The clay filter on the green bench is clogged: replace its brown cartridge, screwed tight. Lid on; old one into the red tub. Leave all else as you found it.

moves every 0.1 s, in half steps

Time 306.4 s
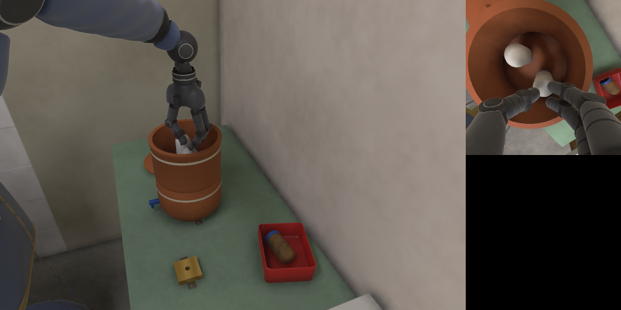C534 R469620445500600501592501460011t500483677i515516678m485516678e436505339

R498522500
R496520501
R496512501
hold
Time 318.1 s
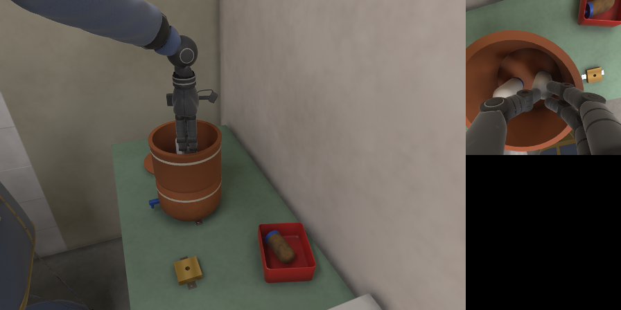C534 R469622445500600500515500401008t500485676i515515678m485514678e427500343

R498496500500398500500
R498498500500398500500e462482520
R498500500502398500500
R496498501502398500500
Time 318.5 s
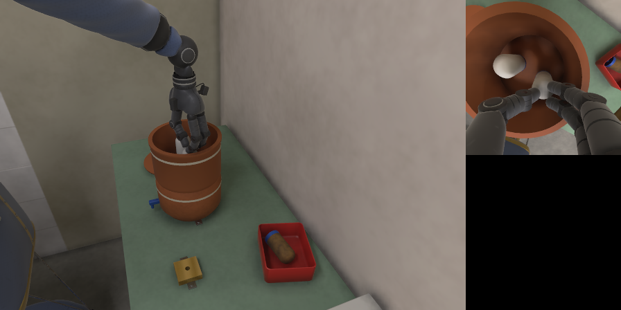C534 R469622445500600501581500441010t500483676i515516678m485516678e419495346

R498504500500424500500
R498516500500468500500
R498518500500522500500e555526482
R496512501500570500500e578538468
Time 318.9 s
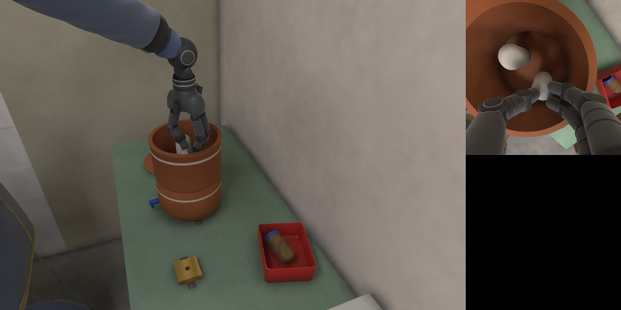C534 R469623445500600500586500448010t500483676i515515677m485516677e419495347

R498512500500596502500e568536474
R496512501500604502500i500501501
R497512503498606500500
R497512503498604500500i500502502
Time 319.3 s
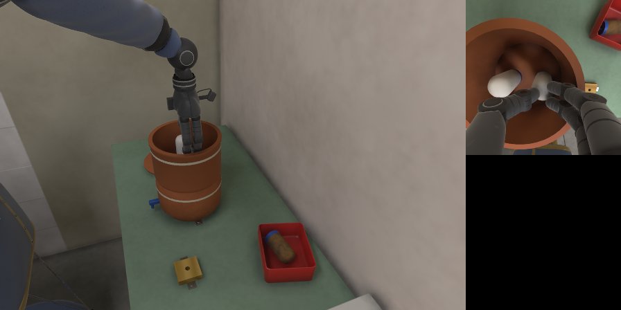C534 R469623445500600500525500403010t500483676i515515677m485516677e430501342

R497510503500600500500m500501502e546530486
R496510501500600502500m500501502e544530487
R496512501500602502500e546532488
R497512503500602500500i500503502e546534488
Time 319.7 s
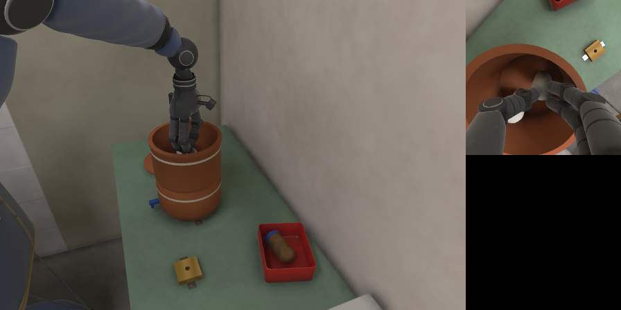C534 R469623445500600500452500412010t500483676i515515678m485515678e438506340

R497512503500600500500m500502502e545534489
R499512502500600500500e543534489
R499512502500602500500i500504502e541534492
R499512502500602500500e539534492
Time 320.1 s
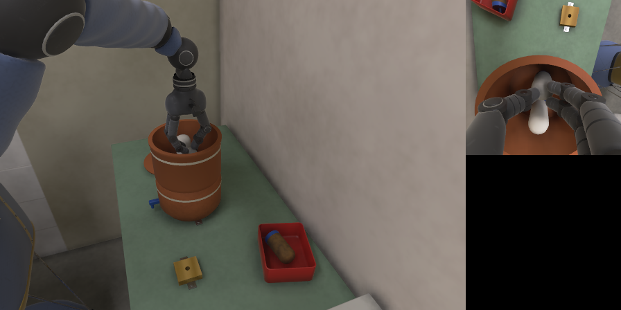C534 R469623445499600500405499469010t500483676i515515678m485515678e445512338

R499512502500600498500e539534492
R498512500500600498500m500503501e537532493
R498512500500602500500e534532495
R498512500498602500500i500504502e532532498
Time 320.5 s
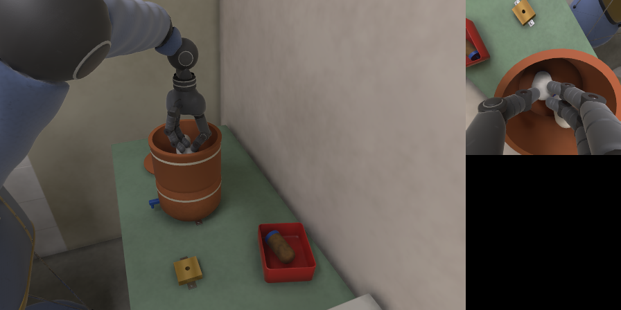C534 R469623445499600501409499543010t500483676i515515678m485515678e451517336

R498510500498602499500e532532498
R498510500498600499500i500505502m500504502e531530498
R498510500500598500500e531530498
R498510500500598500500e529528499
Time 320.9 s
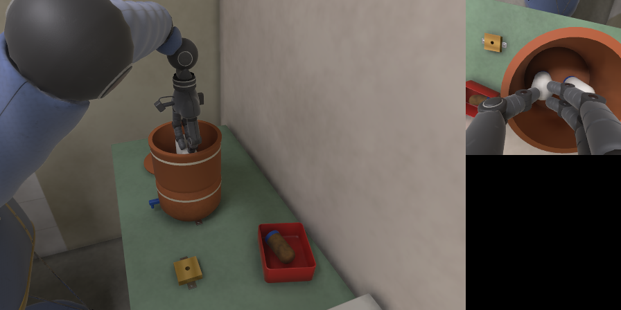C534 R469623445500600501462499593010t500483676i515515678m485515678e457523336

R498510500498598500500e525528502
R498510500498598500500m500504502e526530504
R498510500498578500500t500500501e521524503
R496510499498540500500i500499499
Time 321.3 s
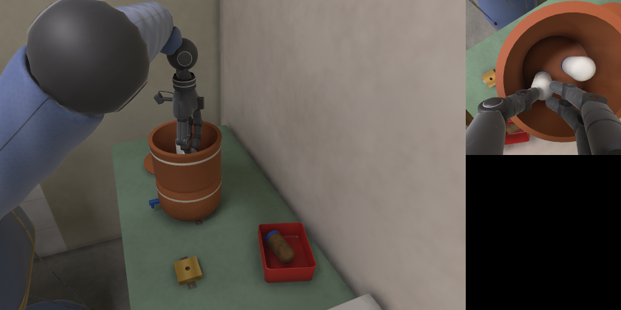C534 R469623445500600501522499598012t500483677i515520680m485515678e460527336

Ri500497499
Rm500504502
Rt500499500m500504502
R498506500t500495500i500502499m500508502
R498496500t500494500m500509502e493494498
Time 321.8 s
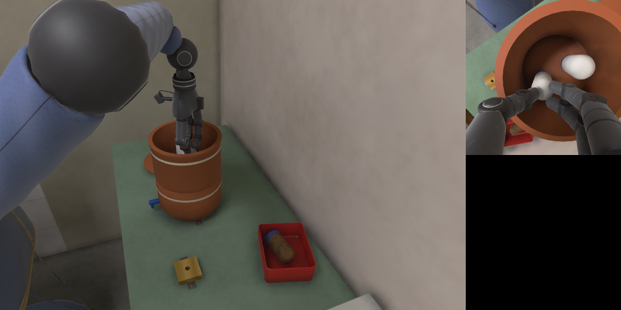C534 R469623445500600500524500597014t500481677i515518678m485517678e460527336

R496490499500484500500t500494500m500510502e473472499
R496488499500448500500t500499500i500501500m500504501e468464498
R496490499500420500500m500498499e475472500
R498498500500408500500m500496499e480480501
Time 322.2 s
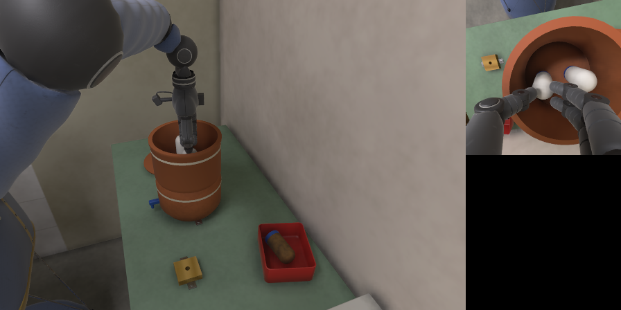C534 R469622445500600500480500598021t500478677i515520678m485523679e454520336

R499500502500404500500t500501500m500496499
R499498502502408500500e482482501
R498496500502414500500
R498496499500414498500e494494501
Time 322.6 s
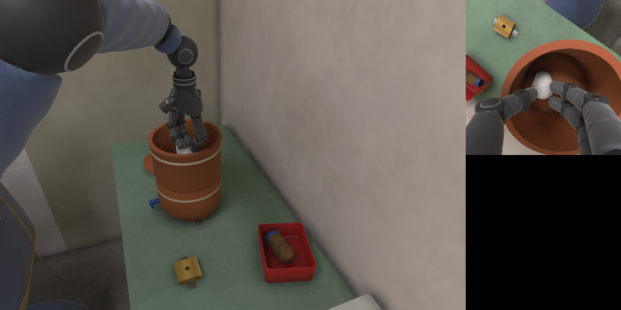C534 R469622445500600500422500562019t500479677i515520678m485520679e449515337

R498498500500410498500
R499500502500404500500t500504500i500496500m500496499e483484504
R496498501500402500500t500507498i500495499m500493498
R496496501502402500500t500503500i500497500m500496500e472478505
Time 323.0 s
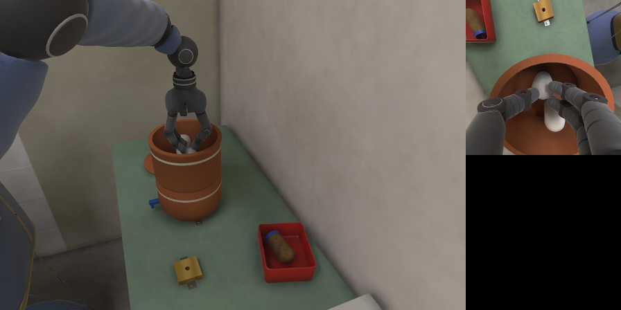C534 R469622445500600500400500493011t500483676i515516678m485516678e445512338

R498498500502402500500t500508497i500494498m500493498
R498498500500402500500t500499501i500500501m500501501
R498498500500402498500e469478510
R497498503501402498500i500502501m500503501
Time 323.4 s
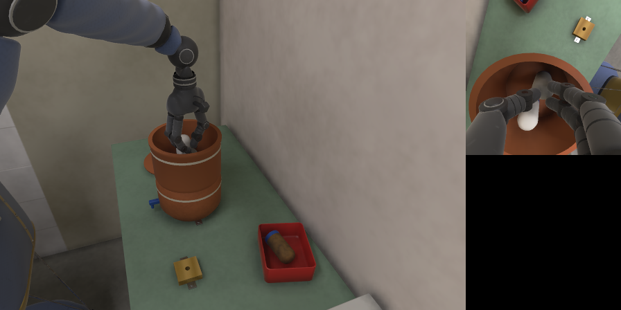C534 R469622445500600500432500427009t500484676i515515678m485515678e438507339

R496496501502402500500e469478508
R498498500500402500500
R498498500500402500500
R498498500502400500500e466480513
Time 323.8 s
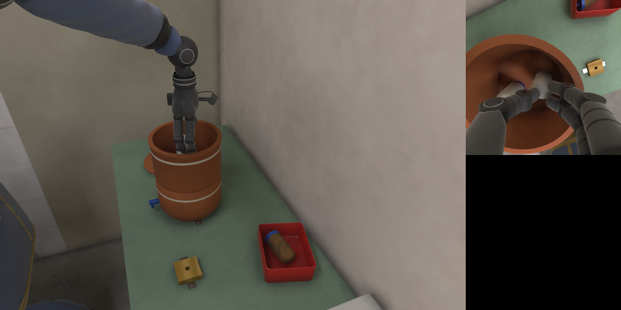C534 R469622445500600500501500400011t500483677i515516678m485516678e431502342

R498496500502398500500
R496496501502396500500
R498498500500398500500
R498500500500398500500e460482523
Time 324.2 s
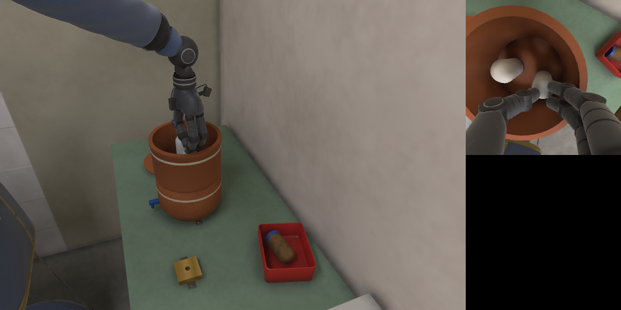C534 R469622445500600500572500430011t500483677i515516678m485516678e422497345

R496500501502402500500
R496506501502436500500
R498516500500482500500e519508501
R500516500500536500500e541518490
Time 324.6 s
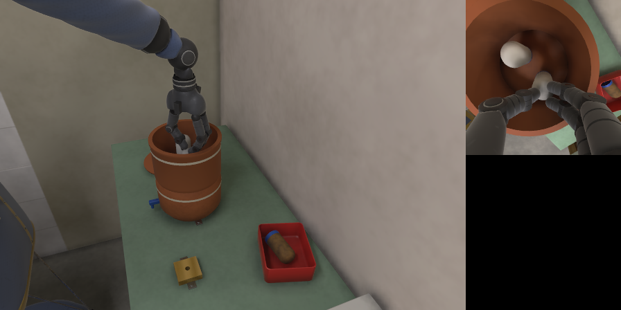C534 R469623445500600500591500458009t500483677i515514677m485515677e418495348

R498512500500582500500
R496510501500602500500
R496510501499606502500i500503502
R496510501499604502500
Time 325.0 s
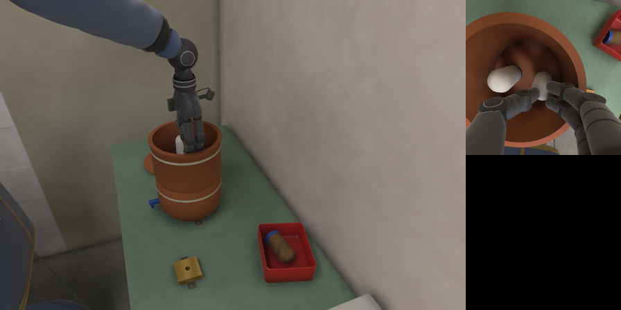C534 R469623445500600500538500407010t500483677i515514677m485515677e427499343

R496510501500602500500i500504502m500502502e544528487
R496510501500600500500e543528489
R496510501500600500500m500502502e547530490
R497510503500602502500i500505503e546532488
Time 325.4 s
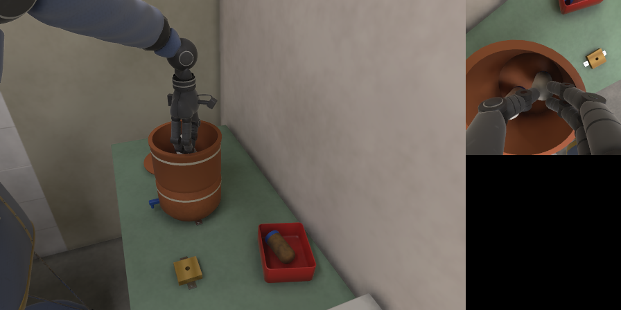C534 R469623445500600500464500407010t500483677i515515677m485515677e435504341

R497510503500602502500i500505503m500503502e545532489
R497510503500600500500i500505503e543532491
R497510503500600500500m500503502e543534491
R496512501500602500500i500506503e543534491
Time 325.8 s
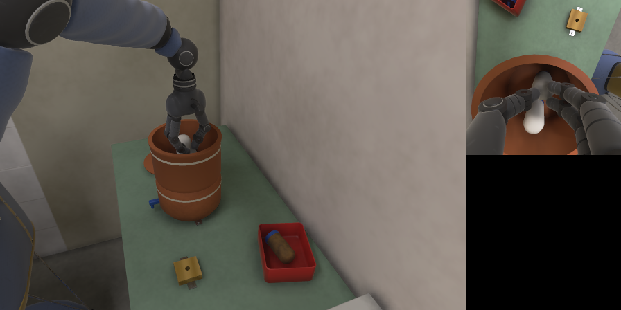C534 R469623445500600500410500456010t500483677i515515678m485516678e442509339

R496512501500602500500m500503502e541534492
R499510502500600500500e540534494
R499510502500600500500e538534494
R498512500500602500500i500507503e536532497
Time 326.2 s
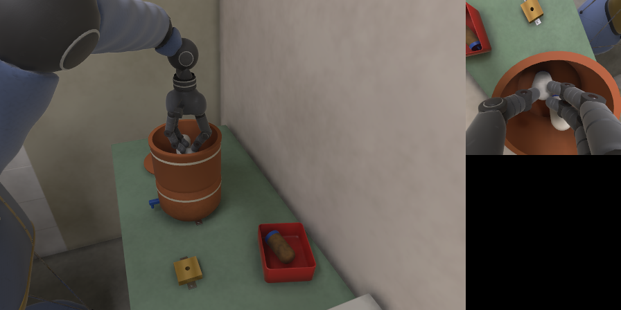C534 R469623445499600501405499530010t500483677i515515678m485516678e449515337

R498512500498602499500e534530497
R498510500498600499500e533532500
R498510500498600500500m500504501e532532498
R498510500498598500500e529530499
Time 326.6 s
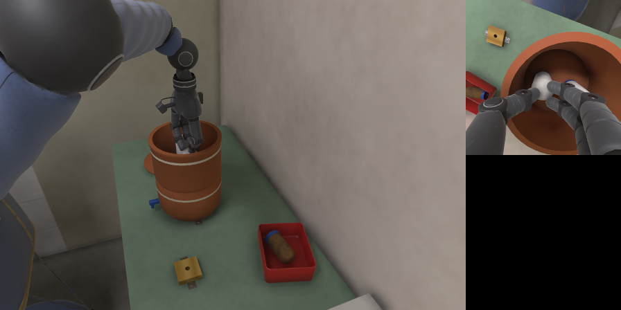C534 R469624445499600501451499587011t500483677i515516678m485516678e454520336

R498510500498598499500i500507502e527528501
R498510500498598499500e525528502
R498510500498596500500i500507502e525526502
R498510500498568500500
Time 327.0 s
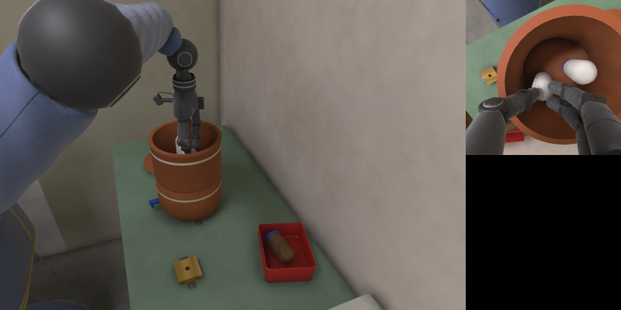C534 R469624445500600501518499598013t500483677i515519679m485517678e459525336

R498510500498530500500i500506502
Ri500498499
Ri500495498
R498508500t500498500i500497498m500505502
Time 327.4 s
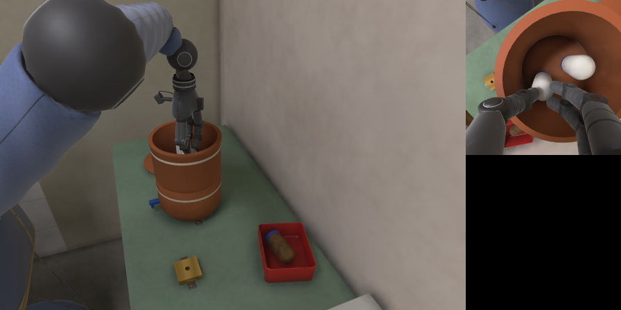C534 R469624445500600501524499597013t500482677i515519679m485517678e460526336

R498500500t500496500i500500499m500507502e499498502
R498490500498500500500t500495500e486484502
R498488500500476500500t500497500m500506502e469468502
R496490499500440500500t500499500m500499500e467466500
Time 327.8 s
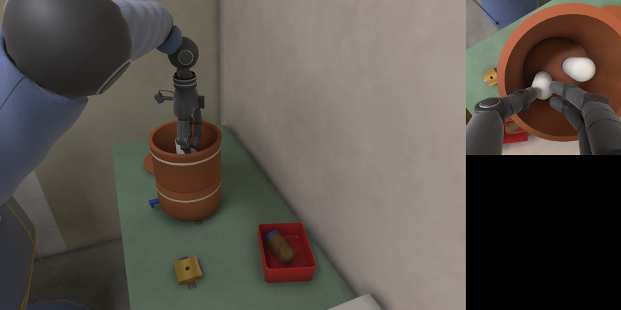C534 R469623445500600500510500600021t500478677i515520678m485523680e456521336

R496494499500418498500t500501500m500497499e476476502
R498498500502410500500
R499498502502406500500t500502499i500498499m500495498e480482501
R500498500500404500500t500511496i500491497m500489496
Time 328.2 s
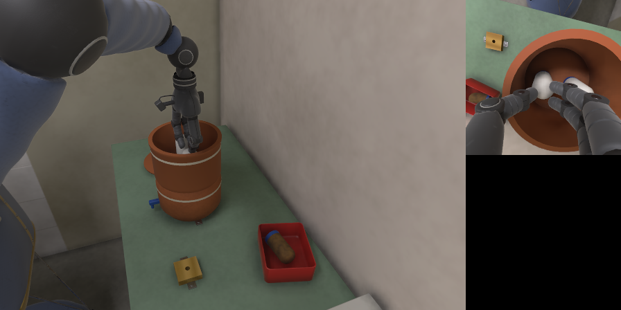C534 R469622445500600501443499582017t500480676i515519678m485519678e450516336

R496496501500402498500t500502499i500498499m500497499
R496496501501402498500t500511496i500492497m500491497e474476505
R498498500502404500500t500497503i500501502m500502502
R498498500500404500500t500505499i500497499m500496499e473478507
